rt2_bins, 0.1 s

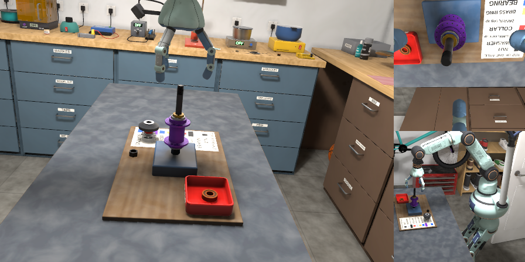R 551 111 1092, 0 0 -100, 45 89 -1, 111, tips 0 -65 146, 54 32 146, -54 31 146. Base. Camera 606 -622 1271, 0 92 -40, 99 4 9

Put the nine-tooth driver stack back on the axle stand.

0 118 143 126 128 129 144 88 128 130 128 125 126 128 131 127 128 128 128 128
